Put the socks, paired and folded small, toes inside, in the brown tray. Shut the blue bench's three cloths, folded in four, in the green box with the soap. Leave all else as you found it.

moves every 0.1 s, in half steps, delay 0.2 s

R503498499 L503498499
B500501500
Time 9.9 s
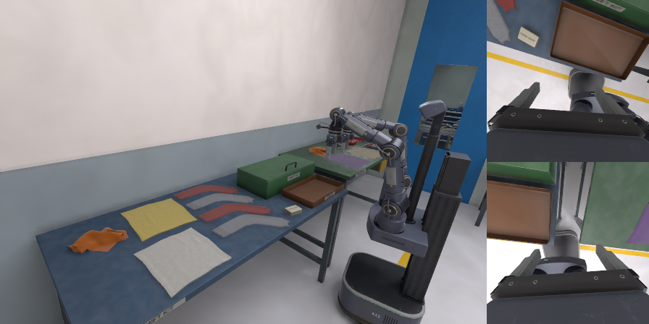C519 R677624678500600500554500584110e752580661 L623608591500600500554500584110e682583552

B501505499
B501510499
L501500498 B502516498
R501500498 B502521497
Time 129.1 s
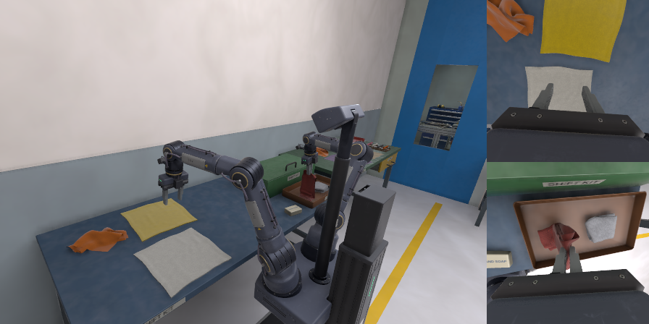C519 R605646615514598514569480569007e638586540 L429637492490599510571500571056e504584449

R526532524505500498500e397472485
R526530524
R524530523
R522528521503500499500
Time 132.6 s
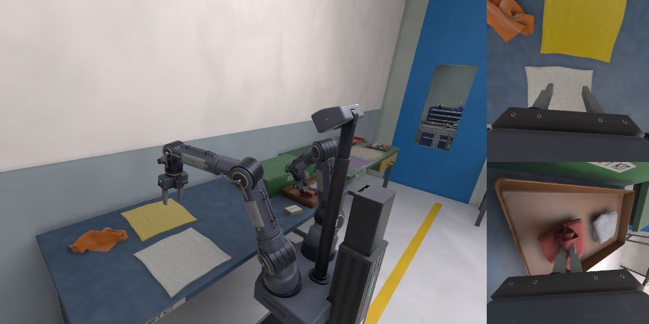C519 R600671606543579543556439556006e589579519 L429637492491599510571500571056e504584449

R498510493
hold
hold
hold
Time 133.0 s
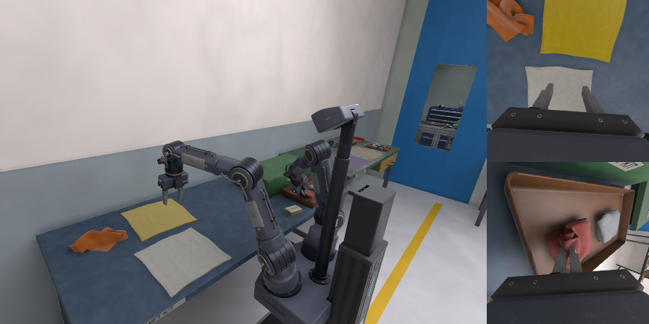C519 R598675605545577545555436554006e581582517 L429637492491599510571500571056e504584449

hold
hold
R502500501
hold
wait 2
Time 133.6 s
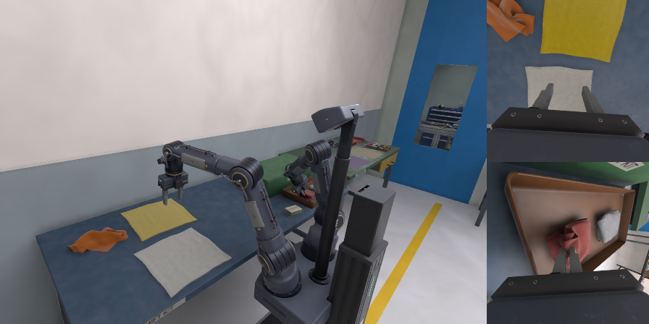C519 R598675605545577545555436554006e581581517 L429637492491599510571500571056e504584449

R498500495
R495502490501500498509
R495502490
R498498493500500500518
R498496495
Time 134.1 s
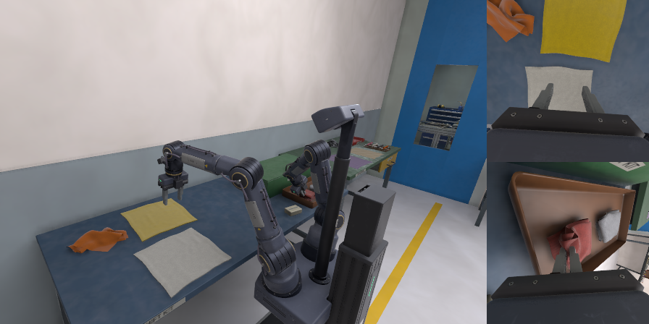C519 R598675604546576545554435554006e581582516 L429637492491599510571500571056e504584449

R498496495
R494496492
R491492488499500502500
R488488485497500503500
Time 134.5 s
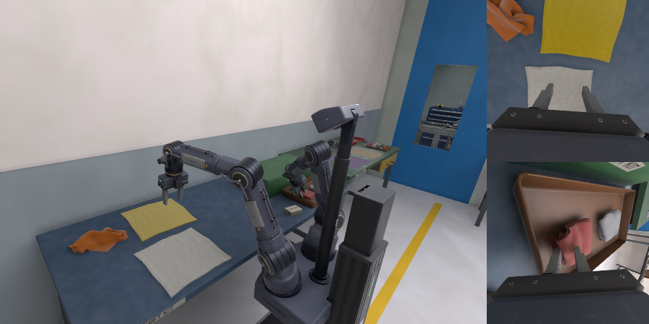C519 R597675603546577545555436554024e581582515 L429637492491599510571500571056e504584449

R486486485494500504500
R486484485494500506500
R488480487493500508505
R493474491492500510500
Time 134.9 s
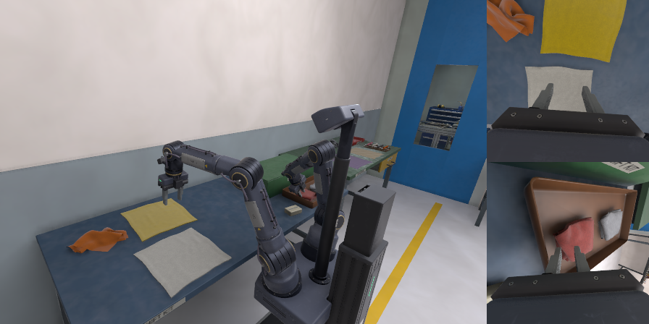C519 R594672600544579543556438556024e584581513 L429637492491599510571500571056e504584449

R494466494489500513508
R493456495485500520500
R494450498483498524503
R494448500483498524500
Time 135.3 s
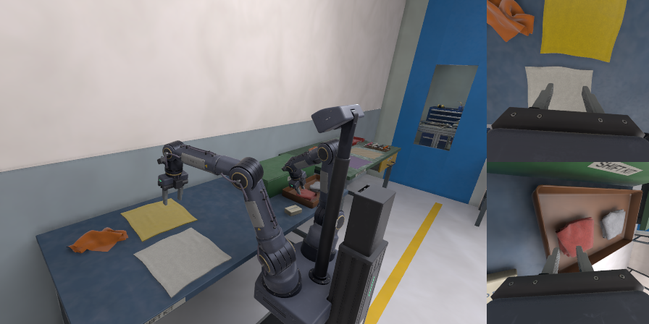C519 R591666598537585538561447559032e594579512 L429637492491599510571500571056e504584449

R494450504486500523500
R494450511488500523500
R498450518489498526504
R498452529493496527500
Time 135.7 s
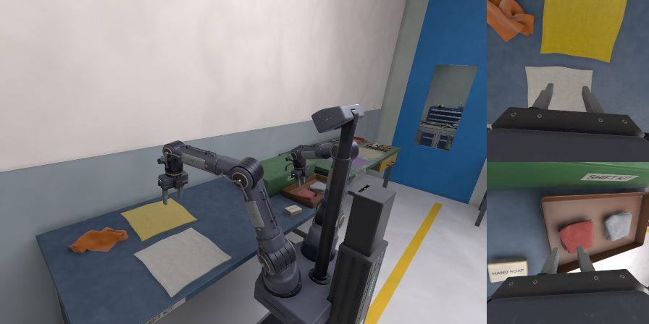C519 R590656599521594528568466565035e608577514 L429637492491599510571500571056e504584449

R499452538495496528500
R499450546496498528500
R499452551497496527504
R499456551498496525500
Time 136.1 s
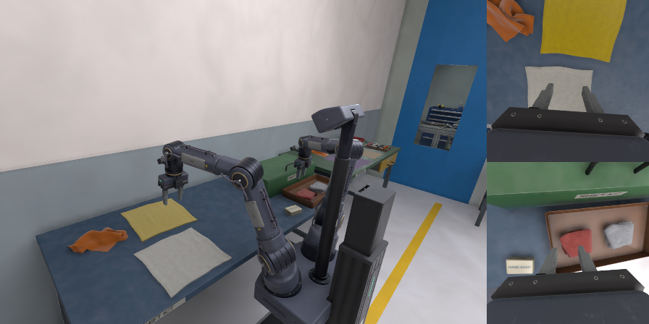C519 R589645605501597523571483568039e615577518 L429637492491599510571500571056e504584449

R500460549498496523500e517506542
R501468540501498522500
R501476532503498516500
R500486517501498509500
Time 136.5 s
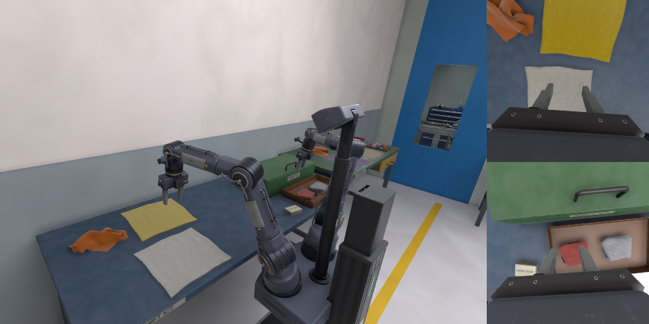C519 R589637616484596521571497570043e620579527 L429637492491599510571500571056e504584449

R502494507
hold
hold
hold
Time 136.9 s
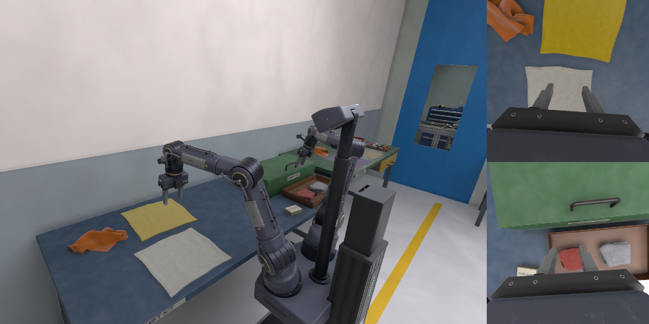C519 R589634619478595522571500571043e623579531 L429637492491599510571500571056e504584449

hold
hold
R499498496
hold
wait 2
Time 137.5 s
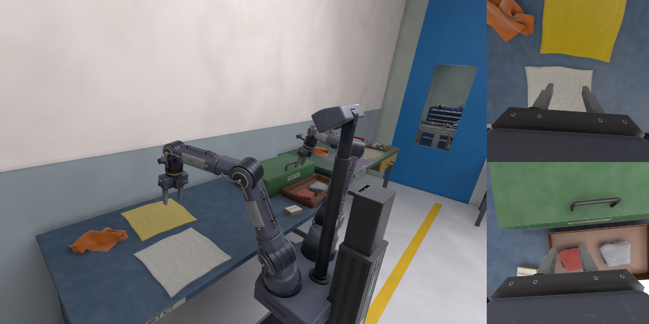C519 R589634619478595522571500571043e622579531 L429637492491599510571500571056e504584449

hold
R503494499 L501494498e504494506
R503486499e502486501 L501484498e504484506
R503474499e502474501 L503474499e501474503
R501464498e502464501 L503464499e500464500
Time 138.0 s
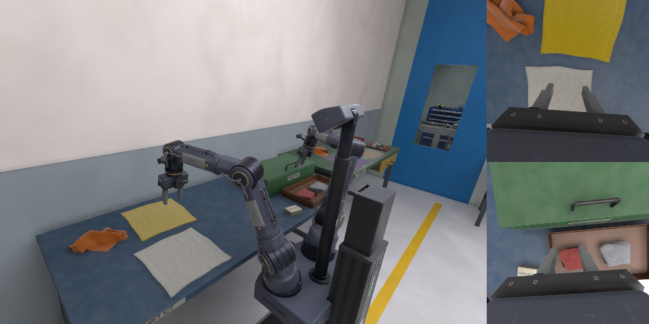C519 R589634619478595522571500571043e622579530 L429636492490599510571500571056e504584449

R501454498e500458500 L501456498e500458500
R501446498e500456500 L501446498e500456500
R503446499e502458501 L501446498e499458502
R501448498e502456501 L503446499e499456502
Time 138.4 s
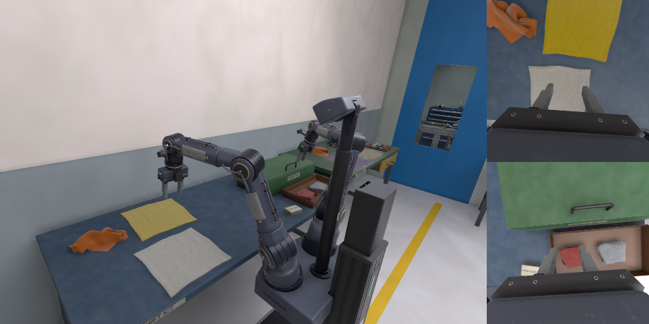C519 R589626619478595522571500571043e622572530 L429628492490599510571500571056e504577450

R500454500e502456501 L502454501e500456500
R500454500e500454500 L500454500e500454500
R503454499e500454500 L501454498e500454500
R503454499e500456500 L501452498e502454501
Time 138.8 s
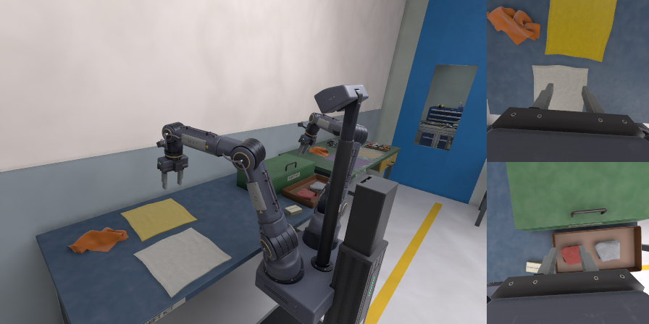C519 R588615619478595522571500571043e622563530 L429618492491599510571500570056e504568450

R503458499e502458501 L503456499e502456501
R503456499e502458501 L501456498e500456500
R501452498e500456500 L501454498e500456500
R501456498e500456500 L501456498e500456500
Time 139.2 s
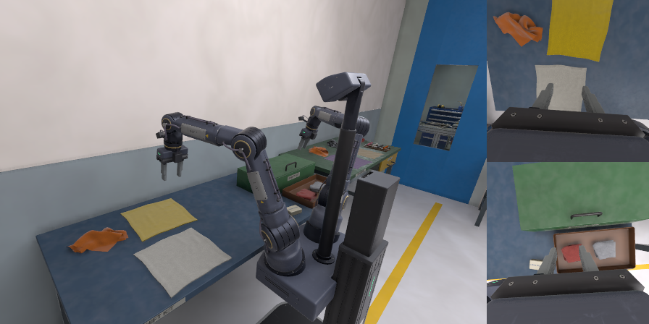C519 R589606619478595522571500571043e622554531 L429609492491599510571500570056e504558450

R501458498e500456500 L503458499e502456501
R503456499e502456501 L503456499e502456501
R503450499e502456501 L501450498e500454500
R503454497e502456501 L501452498e500454500
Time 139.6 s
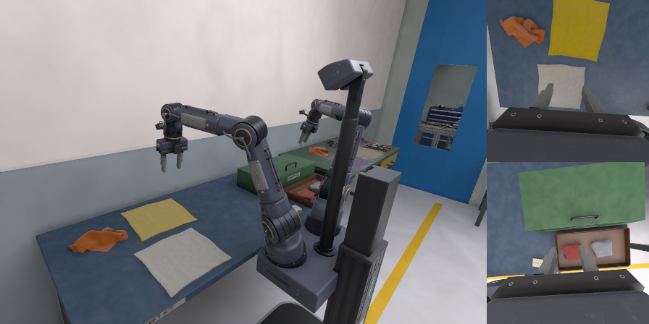C519 R588597619478595522571500571043e622545531 L429600492491599510571500571056e504549450

R501454498e500454500 L501454498e500454500
R501454498e500454500 L503456499e500454500
R501454498e500456500 L501454498e500456500
R503456497e500456500 L503454499e502456501
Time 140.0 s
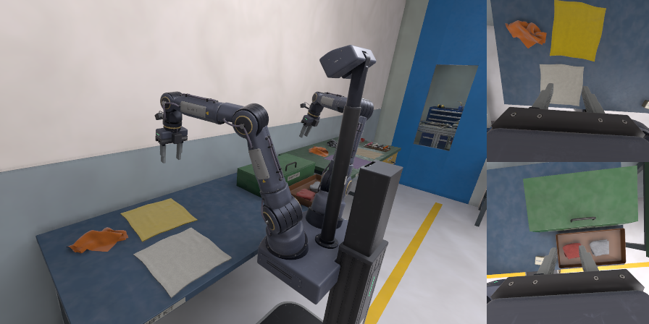C519 R588588619478595522571500571043e622535531 L429590492490599510571500571056e504540450

R503460499e500458500 L503460499e502456501
R503466499e502456501 L503468499e501456498
R501478498e502468501 L501478498e501468498
R501488496e502486501 L501488496
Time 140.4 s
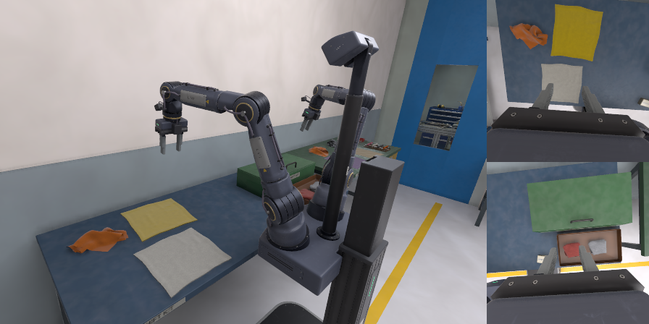C519 R589579619478595522571500571043e622526530 L429582492490599510571500570056e504530450

hold
hold
hold
hold
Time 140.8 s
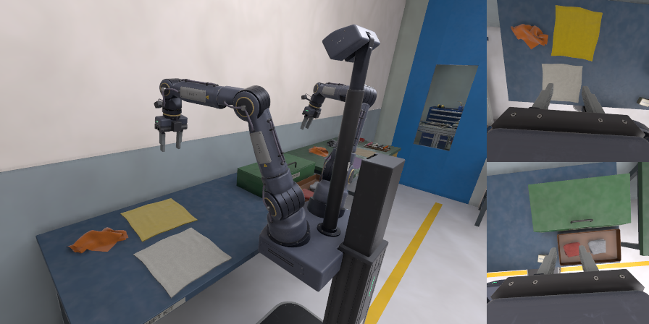C519 R589577619478595522571500571043e622522530 L429580492491599510571500571056e504526450

B502499500
B509497500
B520492500
B534487500
B545483500
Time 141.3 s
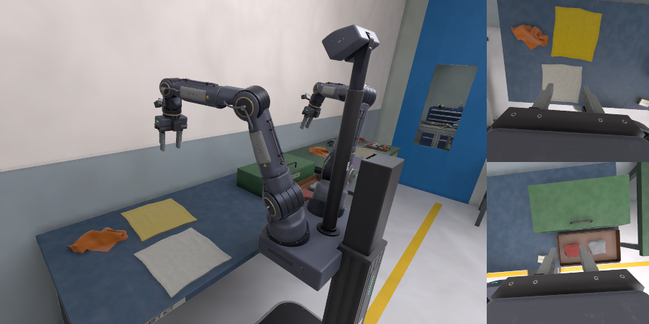C519 R588577620478595522571500571043e622522532 L429579493490599510571500571056e503526451

B553480500
B559477500
B561477500
B560478500
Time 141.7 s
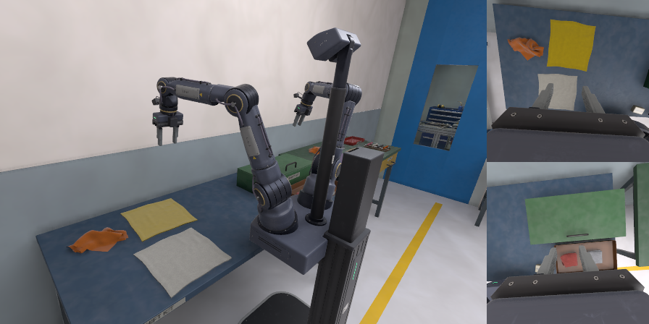C519 R579577639478595522571500571043e614522548 L420580513491599510571500571056e496526468

B555479499
R501498496 B547482499
B536486500
B523492500
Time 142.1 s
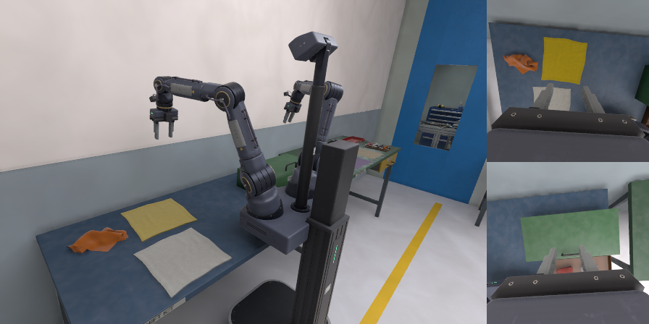C519 R569577663478595522571500571043e604522572 L409580537491599509571500570056e485526491

B510496500
hold
L501498496
hold
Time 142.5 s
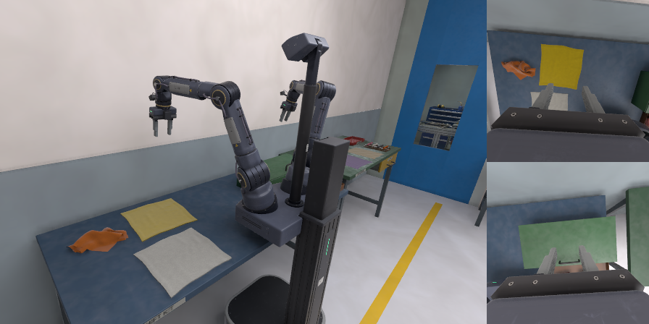C519 R565577672478595522571500571043e599522582 L406580545491599509571500570056e481526501

hold
hold
hold
hold
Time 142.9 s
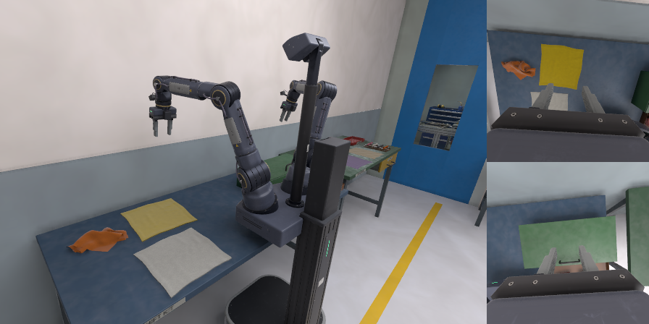C519 R565577671478595522571500570043e599522583 L406580545491599510571500570056e481526502

R507510492497506503500
R512524485494514506500
R517532483492518510500
R518534479490520511500e472494482
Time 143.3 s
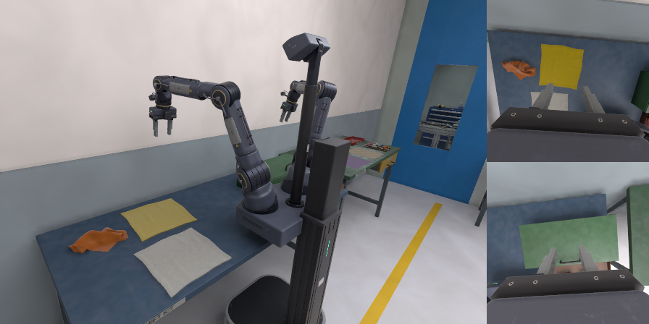C519 R566579670478595521573502569043e599522582 L406580544491599510571500570056e481526502

R521538478489524513500e467494484
R521540476487526512500e467494486
R521542476487526514500e475496491
R524546474487526514500e477498494
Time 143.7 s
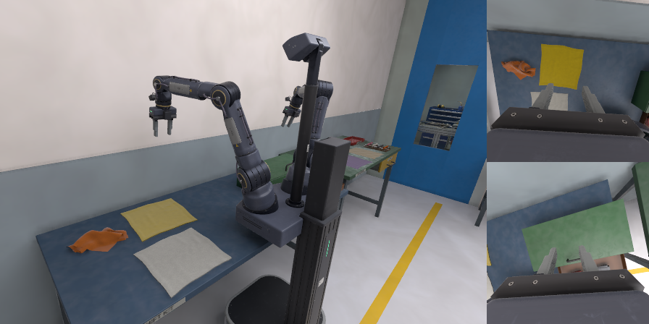C519 R570586666473594518582513556043e594521579 L406580544491599510571500570056e481526502

R522546474488526515500e476500496
R522546474488528515497e475500500
R523546476486530516500e476500507
R521546476487528514500e482500510
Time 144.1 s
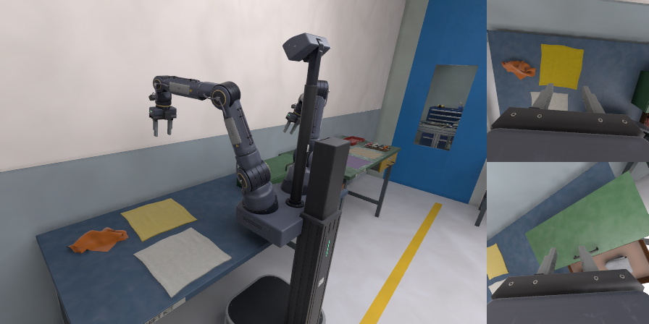C519 R574596661466593515589527538043e588520577 L406580544491599510571500570056e481526502

R521546478488526515500e485500514
R521544478488526515500e487502514
R518540479488526515500e490504518
R517538481489524513500e493502519
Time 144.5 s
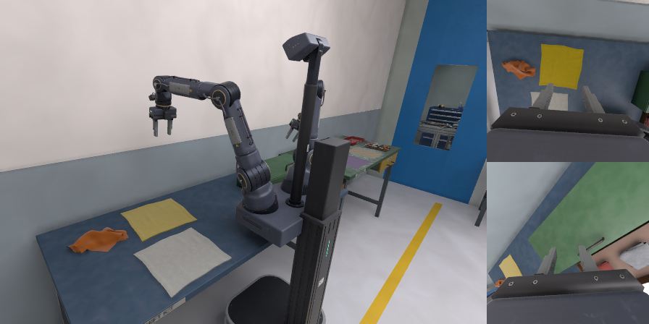C519 R577605657460590515591538519043e584520579 L406580544491599510571500570056e481526502

R517536483491524514500e504502518
R516536484493524514500e509502518
R515538482496526518500e507504517
R514536484498526518500e506504519
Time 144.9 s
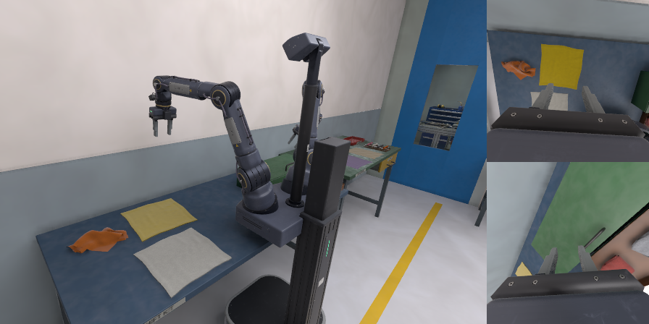C519 R581614653452586516587549497040e583521583 L406580544491599510571500570056e481526502

R516536484500528519497e510504518
R516538484502530520500e519504519
R517538483502530520500e528504518
R514536484504528518500e536504517
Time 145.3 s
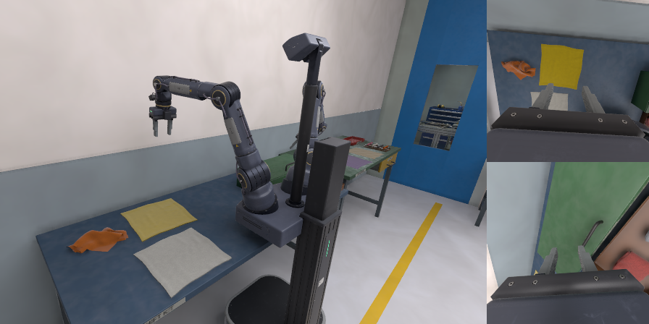C519 R583621650446581524579559482040e585521587 L406580544491599510571500570056e481526502

R513534486506528519500e548506515
R513534486506528519500e560508510
R511532487504526518500
R510526489505524517497
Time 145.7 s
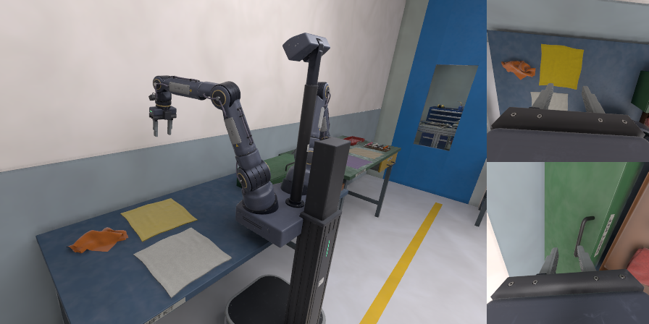C519 R586630647441570540562571467037e593523590 L406580544491599510571500570056e481526502

R510524491505522515500
R508522490506520513500
R507518492505516510500
R506512494504512508500
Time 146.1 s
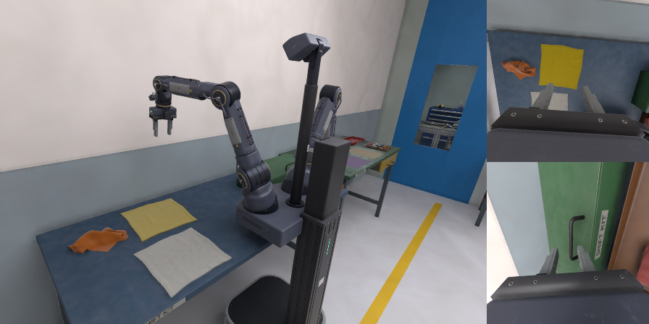C519 R588636645441561553547579461037e609526590 L406580544491599510571500570056e481526502

R504506495502508505500
hold
hold
hold
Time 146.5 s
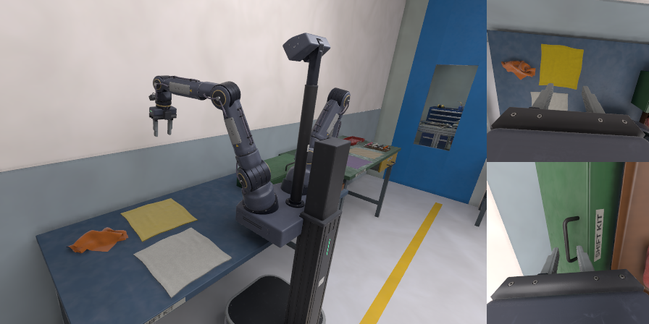C519 R589638644442557558540582460034e620529588 L406580544491599510571500570056e481526502

hold
hold
R491506507500500500497
R483514517500500500496
R477520524
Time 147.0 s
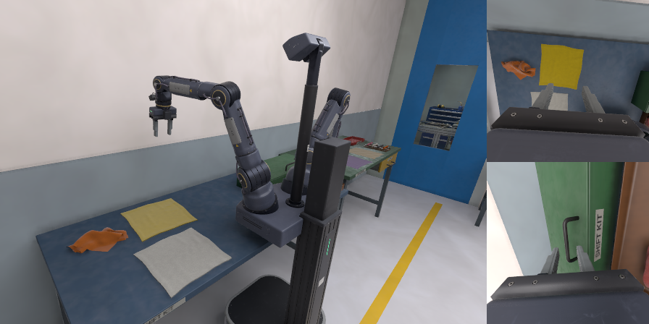C519 R589638644443557559540582459034e620529588 L406580544491599510571500570056e481526502

R477522524
R477522524
R480518521500500500496
R484514516
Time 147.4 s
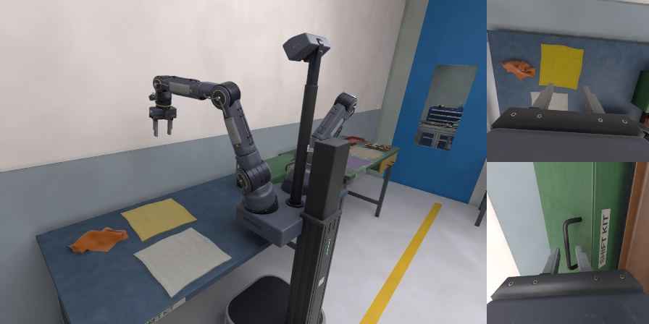C519 R585642649442557559540582459030e630535589 L406580544491599510571500570056e481526502

R488510509 L501500498
hold
R498500499
hold
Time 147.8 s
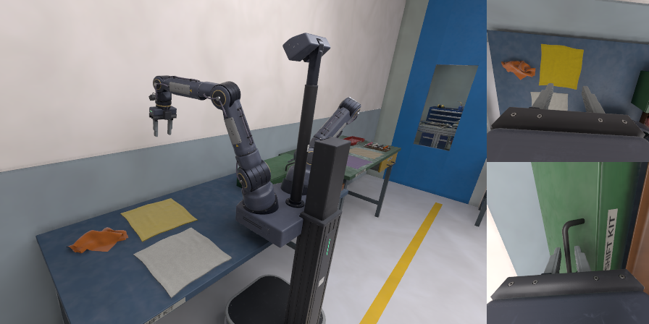C519 R581646653442557558540582460026e637542592 L406580544491599510571500570056e481526502

R501498498500500500494
hold
hold
hold
hold
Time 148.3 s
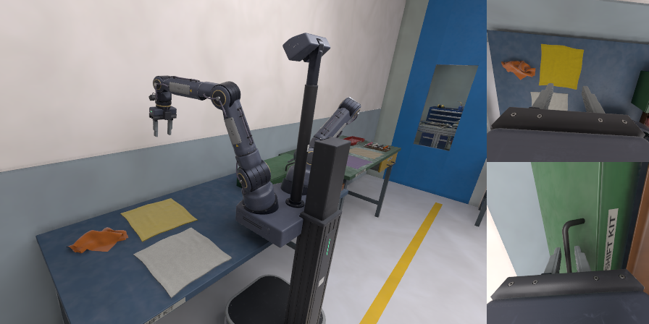C519 R581645653442557558540582459026e637542592 L406580544491599510571500570056e481526502

hold
R501500498500500500495
hold
hold
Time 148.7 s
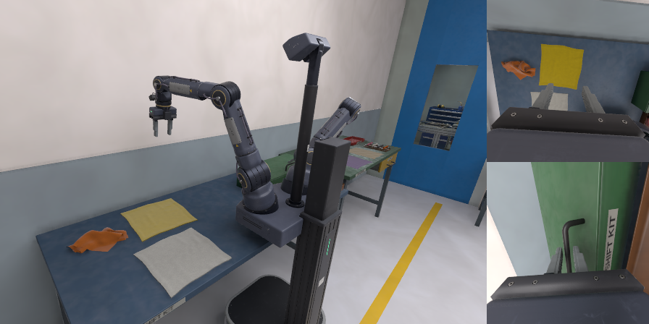C519 R581645653442557558540582459015e637542592 L406580544491599510571500570056e481526502

R501498498
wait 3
R500494500498500499500
R500488500497500497500
R499480502496500494500
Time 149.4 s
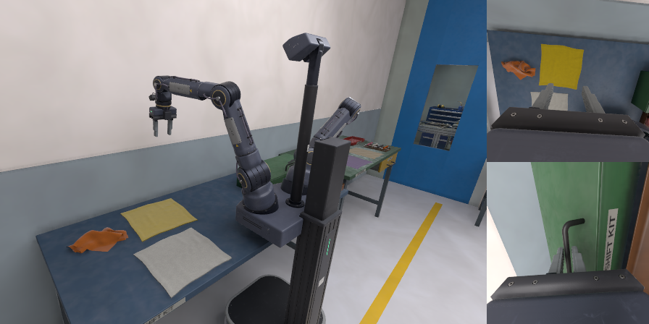C519 R581645653442557558540582459015e637542592 L406580544491599510571500570056e481526502

R497474503496500494500
R494466504494500494500
R494462506494500494500
R490458509493500491500
